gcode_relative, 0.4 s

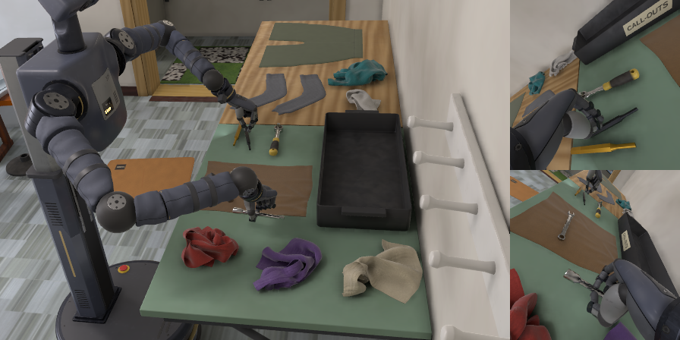R 566 -154 55, 0 0 -100, 22 98 0, 0, tips 18 35 106, 19 55 108, 7 45 63, -10 42 56, -22 42 51. L 451 364 48, 0 0 -100, -96 -29 0, 0, tips 15 -42 124, 24 -50 125, 6 -50 125, -9 -40 62, -21 -39 56. Base. Camera 801 -1345 1019, -16 82 -55, 99 15 -6

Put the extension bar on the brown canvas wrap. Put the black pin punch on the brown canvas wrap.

T1 G91 G1 X-23.7 Y38.5 Z5.4 A0.1 B0.0 C-13.7 S0.0
